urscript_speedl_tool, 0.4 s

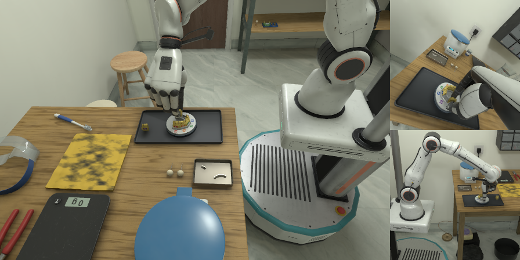R -81 474 501, 2 100 -1, -23 -1 -97, 0, tips 21 51 177, 23 82 178, 9 63 96, -14 58 85, -31 57 77. Base. Camera 528, -4 76 65, 100 5 0

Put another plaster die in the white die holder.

speedl(in_tool([0.000, 0.001, 0.018, -0.01, -0.01, 0.00]), a=5)
rq_move(255)
set_thumb([0.000, 0.000, 0.000])
set_index([0.000, 0.000, 0.000])
set_middle([0.000, 0.000, 0.000])
set_ring([0.000, 0.000, 0.000])
set_little([0.000, 0.000, 0.000])
set_base([0.000, 0.000, 0.000])
